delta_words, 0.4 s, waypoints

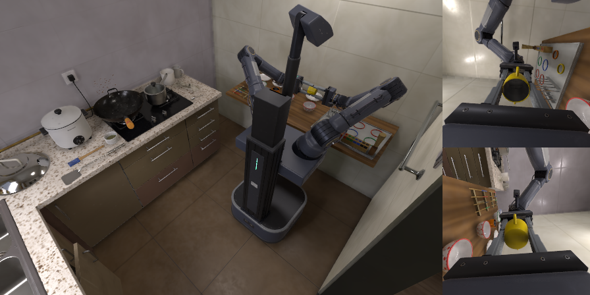R 569 843 1301, -73 1 69, -1 -100 0, 49. L 549 843 1321, 73 0 -68, 0 100 0, 54. Base. Camera 1782, -2 72 70, 100 3 0

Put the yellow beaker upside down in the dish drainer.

R right 0 tipaway 0 close 6 L down 1 away 1 tipaway 0 open 20 B500500500
